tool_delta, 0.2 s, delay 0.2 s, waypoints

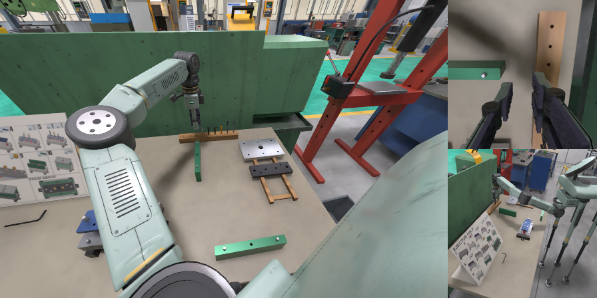R -128 374 581, 0 100 -1, -13 1 99, 23. Base. Camera 504, 0 67 74, 100 0 0

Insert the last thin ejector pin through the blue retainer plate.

R474547516499500500500 B500500500
